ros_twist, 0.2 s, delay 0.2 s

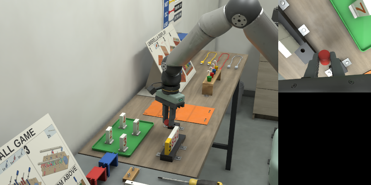R 521 -7 62, 2 3 -100, 86 -50 0, 23. Base. Camera 150 1283 732, 33 -86 -38, -93 -36 0

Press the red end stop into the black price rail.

twist: {linear: {x: -0.050, y: 0.024, z: -0.010}, angular: {x: 0.86, y: -0.34, z: 0.49}}
gripper: {position: 0.001}
cmd_vel: {linear: {x: 0.000, y: 0.000}, angular: {z: 0.00}}
